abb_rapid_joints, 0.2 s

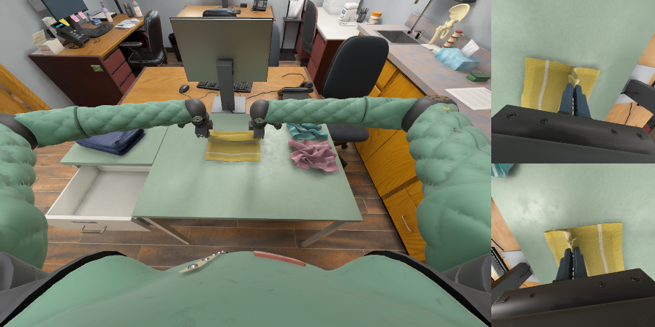R joints 77 36 -96 112 54 -78 -7, 737 -60 911, 34 -1 -94, -94 2 -34, 4. L joints 74 50 -93 115 55 -73 -20, 743 195 913, 34 -1 -94, 94 -2 34, 4. Torso joints 762. Base. Head 0 54. Camera 137 1 1510, 57 0 -82, 0 -100 0
T_ROB_R: MoveAbsJ [76.5,36.2,-96.2,111.9,54.0,-77.6,-7.5], vmax, fine, tool0;
T_ROB_R: g_MoveTo 4.0;
T_ROB_L: MoveAbsJ [74.1,49.8,-93.0,114.7,54.9,-72.6,-20.2], vmax, fine, tool0;
T_ROB_L: g_MoveTo 4.1;
Set_torso [761.8];
Set_base [0.0,0.0,0.0];
Set_head [-0.1,54.3];

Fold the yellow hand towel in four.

T_ROB_R: MoveAbsJ [74.6,36.4,-97.4,113.0,50.9,-77.0,-5.4], vmax, fine, tool0;
T_ROB_R: g_MoveTo 0.8;
T_ROB_L: MoveAbsJ [72.1,50.3,-94.1,115.7,52.1,-71.6,-18.5], vmax, fine, tool0;
T_ROB_L: g_MoveTo 1.7;
Set_torso [762.8];
